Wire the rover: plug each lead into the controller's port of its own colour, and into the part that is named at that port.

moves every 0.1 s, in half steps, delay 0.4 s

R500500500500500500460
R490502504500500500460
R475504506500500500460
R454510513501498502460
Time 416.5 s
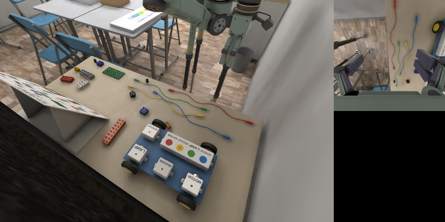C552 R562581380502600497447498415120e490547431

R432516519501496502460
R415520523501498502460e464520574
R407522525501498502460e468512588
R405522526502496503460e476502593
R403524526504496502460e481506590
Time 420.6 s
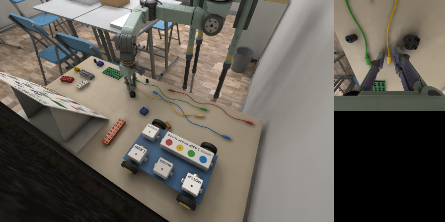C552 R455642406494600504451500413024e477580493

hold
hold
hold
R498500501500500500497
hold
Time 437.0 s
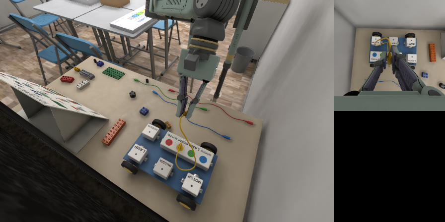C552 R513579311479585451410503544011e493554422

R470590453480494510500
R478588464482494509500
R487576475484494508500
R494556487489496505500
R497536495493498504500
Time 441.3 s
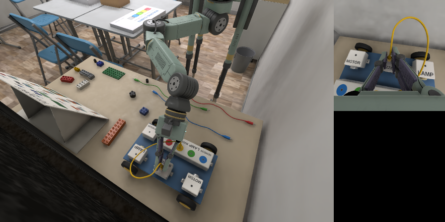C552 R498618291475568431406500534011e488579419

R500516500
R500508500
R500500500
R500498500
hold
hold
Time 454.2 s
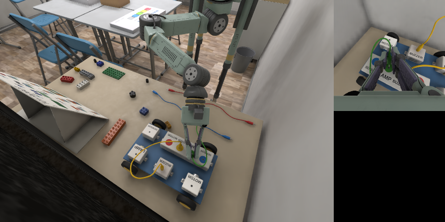C552 R522617300495561421400500507011e483577428

R501498513509500499500
R502498515513500499500
R501500516513500499500
R502502515512500500500
R500504512509500499490
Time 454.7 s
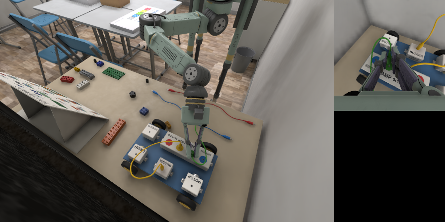C552 R522617301495564423400500507011e483576428

R501508506507500500500
R499510503
hold
R498512501
hold
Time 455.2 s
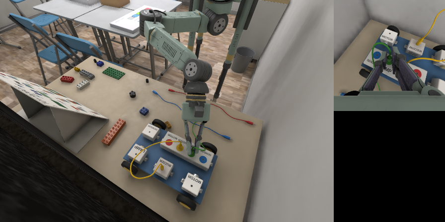C552 R523616304496570429400500506011e483573428

hold
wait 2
R500514500
R500520500
R500524500
R498524501
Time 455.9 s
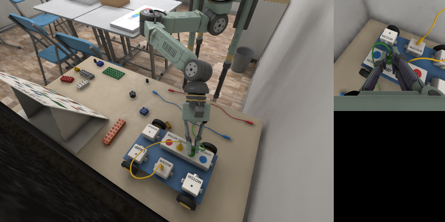C552 R523616304495570429400500506011e484572428

R498528501
R500532500
R500536500
R500540500
hold
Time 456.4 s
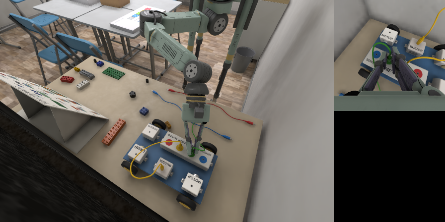C552 R523618304495569428400500507011e483573428

R500532500
hold
hold
hold
R500524500
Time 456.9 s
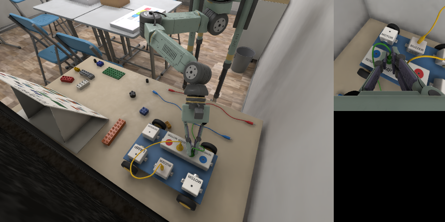C552 R523619304495569428400500507011e483574428

R500516500
R500508500e504490495
R500500500e502490499
Re502492499
hold
hold
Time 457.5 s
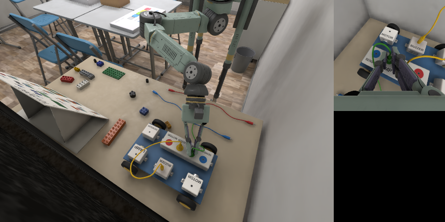C552 R523619304495569428400500507011e483574428

hold
R500498500500500500513
hold
hold
hold
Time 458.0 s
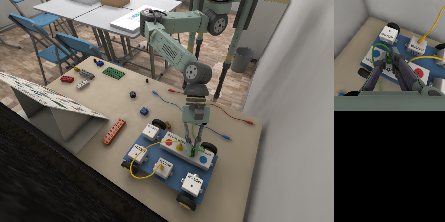C552 R523619304495571429400500507011e484573428

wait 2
R499498503
R500490507
R501474516502502499500
R503456524505504497500
R506436529511508495500
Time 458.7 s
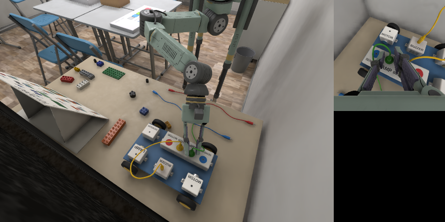C552 R523619304495571429400500507024e484572428

R510420534519512493500
R516418544524516492500
R524426558525518491500
R531440572527518490500e514460503
R538458583527518490500e505484504
